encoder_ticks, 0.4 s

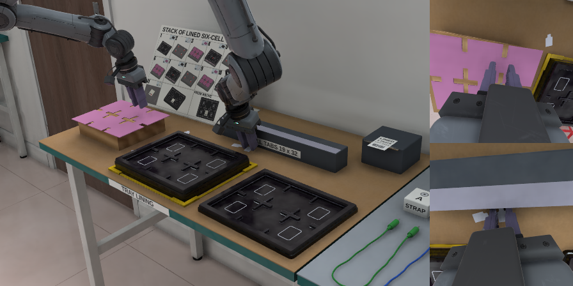R joints 11 20 -62 80 -4 -55 60, 380 -70 16, 34 5 -94, 13 -99 0, 18. L joints -27 40 -13 113 -38 -56 70, 268 299 102, 21 0 -98, 0 -100 0, 24. Torso joints 653. Base. Camera -727 -1087 732, 62 66 -42, 70 -71 -7
2171,2279,1343,2953,2003,1424,2729,18,1739,2505,1900,3329,1618,1415,2845,24,653,0,0,2048

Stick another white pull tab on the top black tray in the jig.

2187,2313,1188,2958,2249,1509,2684,17,1738,2505,1900,3330,1619,1414,2845,24,653,0,0,2048
